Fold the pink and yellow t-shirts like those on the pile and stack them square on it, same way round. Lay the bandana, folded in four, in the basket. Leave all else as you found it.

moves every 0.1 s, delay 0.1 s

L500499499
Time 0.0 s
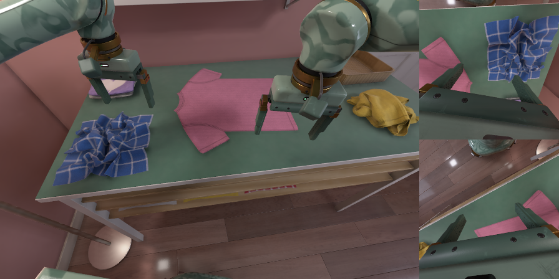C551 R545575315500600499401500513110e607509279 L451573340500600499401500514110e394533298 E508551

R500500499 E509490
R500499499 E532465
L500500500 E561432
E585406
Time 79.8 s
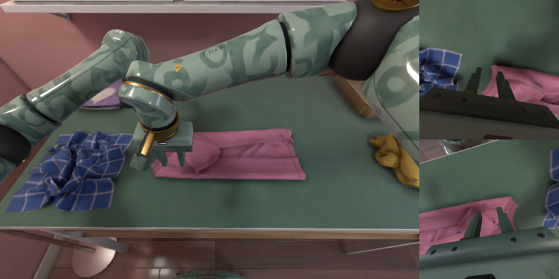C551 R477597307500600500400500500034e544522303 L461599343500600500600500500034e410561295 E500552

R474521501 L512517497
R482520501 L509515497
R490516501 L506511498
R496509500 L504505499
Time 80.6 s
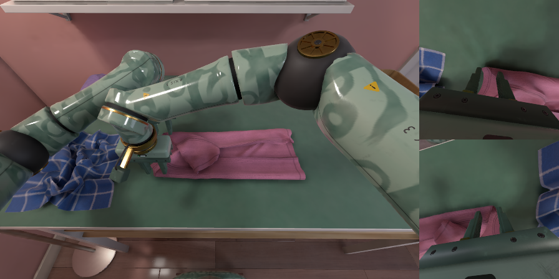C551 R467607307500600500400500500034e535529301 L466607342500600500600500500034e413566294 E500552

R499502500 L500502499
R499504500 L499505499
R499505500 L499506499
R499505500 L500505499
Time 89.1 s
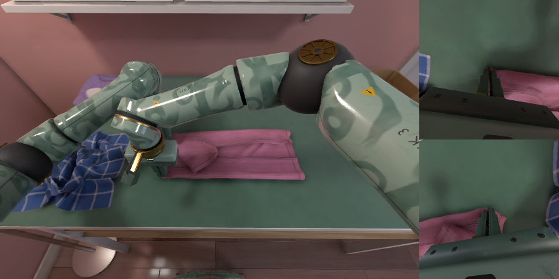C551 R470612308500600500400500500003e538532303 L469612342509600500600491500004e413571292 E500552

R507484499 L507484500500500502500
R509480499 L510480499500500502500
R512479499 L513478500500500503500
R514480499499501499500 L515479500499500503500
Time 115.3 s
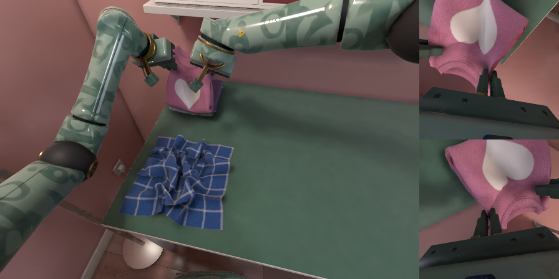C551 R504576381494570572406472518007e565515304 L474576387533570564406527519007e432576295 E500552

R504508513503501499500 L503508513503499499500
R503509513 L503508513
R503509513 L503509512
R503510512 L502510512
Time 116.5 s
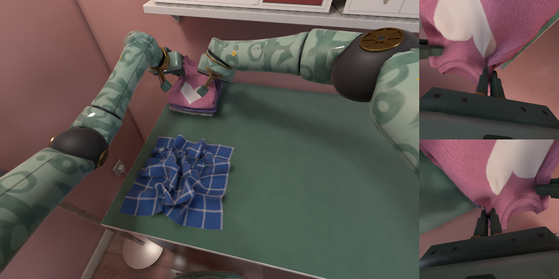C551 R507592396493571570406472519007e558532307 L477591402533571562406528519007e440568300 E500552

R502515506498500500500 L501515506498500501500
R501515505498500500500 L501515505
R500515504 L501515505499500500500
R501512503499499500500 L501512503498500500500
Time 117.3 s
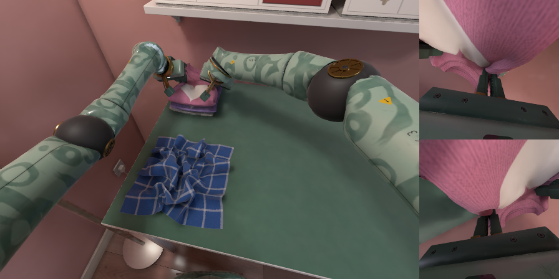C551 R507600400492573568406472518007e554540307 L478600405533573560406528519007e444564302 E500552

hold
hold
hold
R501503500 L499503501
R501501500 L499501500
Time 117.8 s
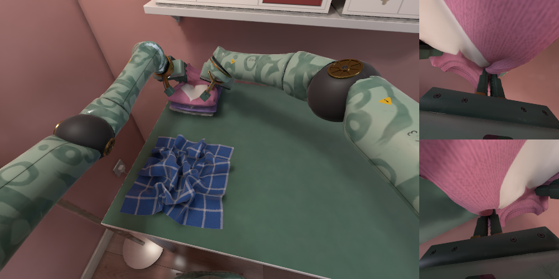C551 R507600399491573568406472518007e554540307 L478599405533573559406528519007e444563302 E500552

R501499499498500499500 L499499499499500500500
R500497497 L498497498498501500500
R500499495498500500500 L498499496498501501500
R501501494497500500500 L499502494498500501500
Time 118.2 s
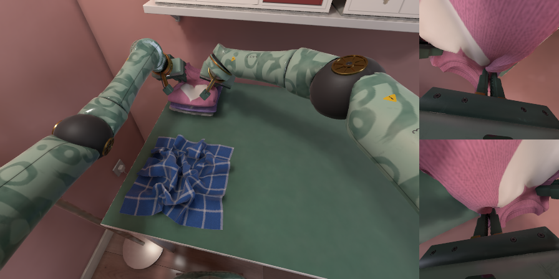C551 R507599398492575566406473519007e555538306 L478599404534575557406528519007e443563302 E500552

R500503495 L500503495
R500503497 L500503496499500500500
R500503498 L500503498
hold
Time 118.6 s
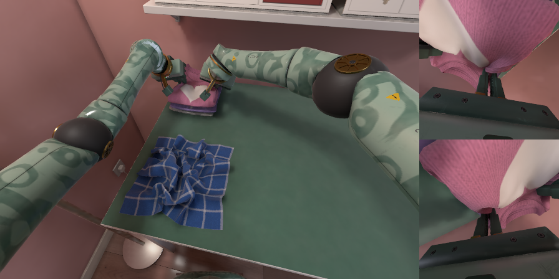C551 R507600397492576565406473519007e555538307 L478599403533575556406528518007e443565301 E500552

L500502499
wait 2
R501501498499499499500 L498502499499500502500
R502500497499499498516 L497501498500501503517
R505500496499500497500 L495500498500501504500
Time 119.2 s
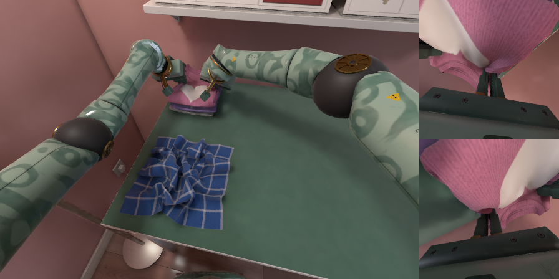C551 R507600397492576564405474519007e556538307 L477599403533576556405527519007e443565301 E500552

R506499496499500495525 L494499499500500505519
R506498497499499495500 L494498500501500506500
R506498498499499495513 L493498500501500506513
R508499498498500495500 L492499501501500506500
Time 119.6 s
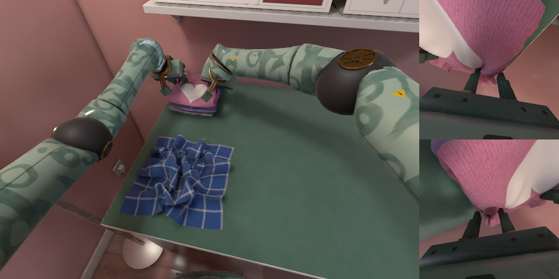C551 R510600395496577563404480518050e556536307 L475599402527578557404519520050e442565301 E500552

R507499498498500495505 L493499501501500505506
R506499498499500496500 L494500500501500504500
R504500499500500497500 L496500500
R502500499 L498500500500500501500
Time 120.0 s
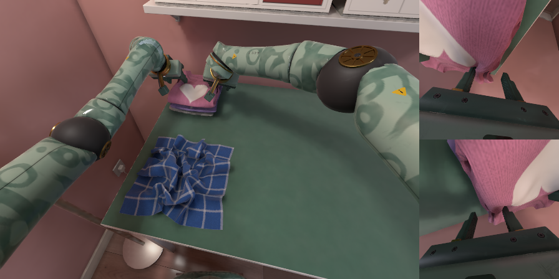C551 R513600395501579562403487519056e556535307 L472599403522579558403513520057e442565301 E500552

R501500499
hold
hold
hold
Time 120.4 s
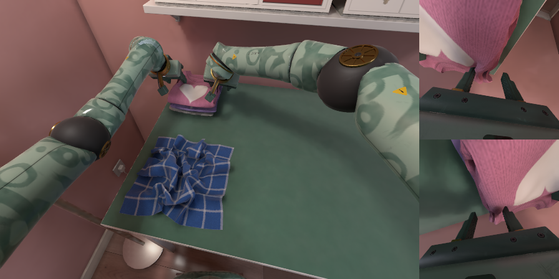C551 R513600395502578562403487519056e556535307 L472599403522579558403512520057e442564301 E500552

hold
hold
R499500499 L499500499
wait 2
R500499500
hold
R500497499 L499497500501500500500
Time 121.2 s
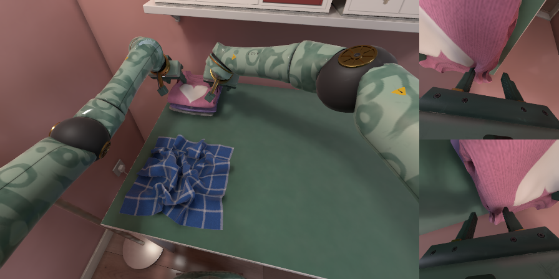C551 R513600395502578562403487519056e555535307 L472599403522579558403512520057e442564301 E500552

R501492499502501499500 L499492499502499500500
R502486498504501499500 L498486498504499500500
R501480496505501499500 L498480497505499499500
R501477494505501498500 L498477495505500499500
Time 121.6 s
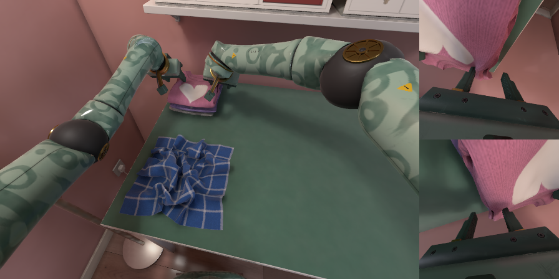C551 R513596394503576565403488519055e558531306 L471595402521576561403512519056e439567300 E500552

R501477492503501498500 L498477493504500500500
R501479489 L498479490503500501500
R500482486500500499500 L498482486
R499483483 L497484484500500501500
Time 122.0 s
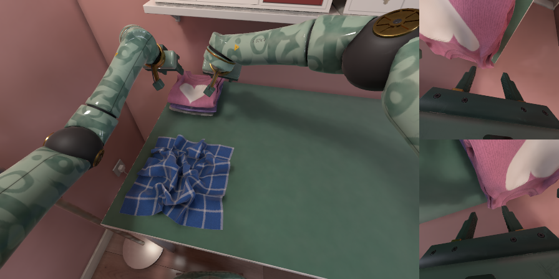C551 R514586390505573568403489520055e561522306 L470585398521573565402510520056e435571298 E500552

R499484482499500499500 L497485483499500501500
R499485482498500498500 L497485482499500502500
R500486481497500499500 L497486482498500502500
R500487480496500499500 L497487481496500502500
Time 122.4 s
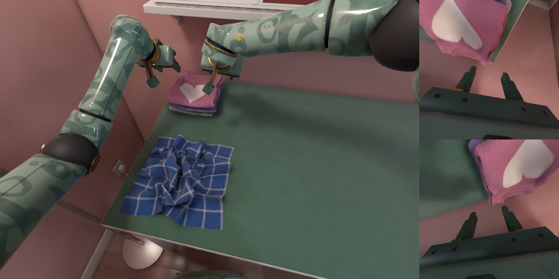C551 R513579382507575566402491520055e564514304 L468579391519574564402508519056e433573297 E500552

R500488480494500500500 L497488480494500503500
R500489479492499500500 L497488480492501503500
R501489478491499500500 L497489480491501503500
R501491480492500500500 L497491481492501503500
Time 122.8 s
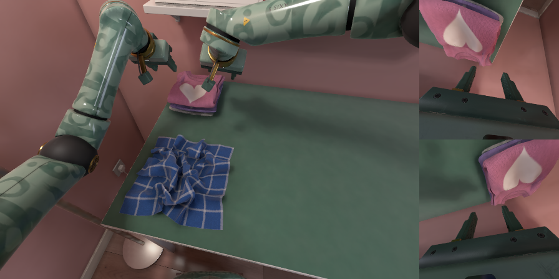C551 R514575373506581558402494520055e567508302 L467574382516581556402506519056e434572298 E500552

R500493484493500500500 L498493485494500503500
R500496490 L498496490496500502500
R501498495498500500500
hold
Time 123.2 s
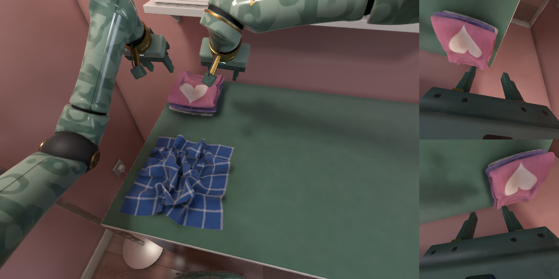C551 R514573368506585553402495520055e568506301 L466572378514584552402505519056e434571298 E500552

hold
R499500500
hold
hold
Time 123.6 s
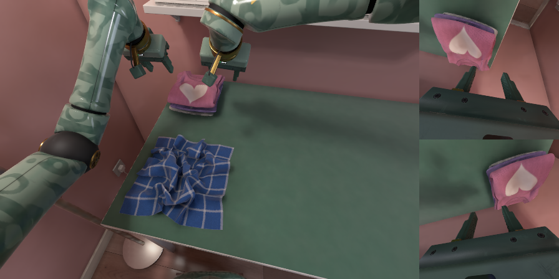C551 R514573369506585552402495520055e568506301 L466572378514585551402505519056e434571298 E500552

B500500495
B499498481
L501499499 B497497463
R503499499 B496496451
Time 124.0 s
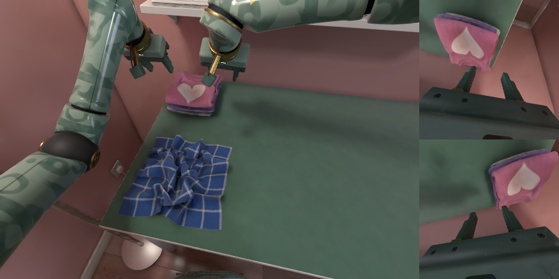C552 R514573369507585552402495520055e568506301 L466573378514585551402505519056e435571298 E500552

B496495447
B496495453
B497497468
hold
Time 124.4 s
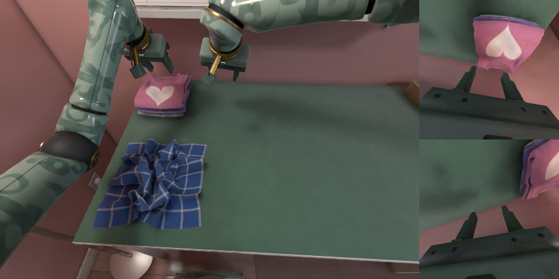C551 R514573369506585553402495520055e569506300 L466572378514585551402504519056e435571298 E500552

hold
hold
hold
hold
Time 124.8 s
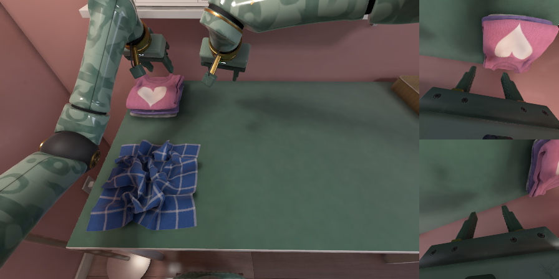C551 R514573369506585552402495520055e568506301 L466573378514585551402505519056e434571298 E500552

hold
hold
hold
hold
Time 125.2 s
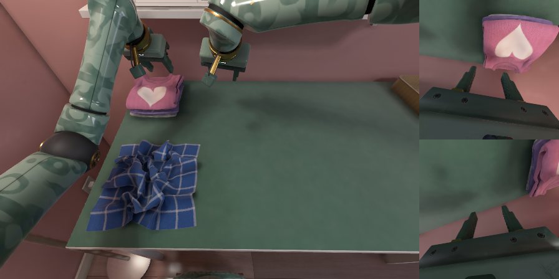C551 R514573369506585553402495520055e568506301 L466572378514585551402505519056e434571298 E500552

R504499495499499500503 L496502503501499500506
R509498489497498500506 L491506508503497500521
R514497483495497499500 L485511513505495501500
R518496478493496499504 L482514516507494501515
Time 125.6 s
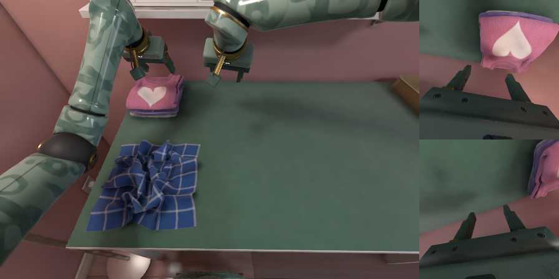C551 R517572365505587549402496517061e573504300 L462575381511583555401503515077e432572297 E500552

R521497476492496499500 L482514518508493501500
R522496476492496499504 L483514517508492501516
R523497476491496499500 L486513516508492501500
R522496477491496499500 L489513515507493501500
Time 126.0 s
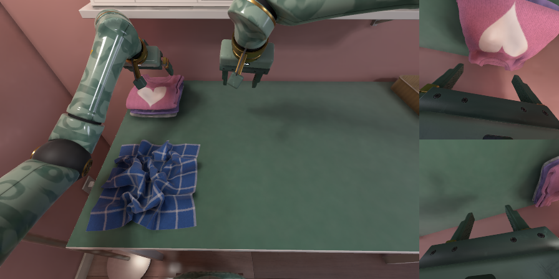C551 R526571355503592539401499511069e584501296 L455582389504576565400501505108e429575295 E500552

R523497477492496500500 L492513514505495501500
R523496477492496500500 L495513513
R524496478492497500500 L498512511
R524496478492497500500 L499511510
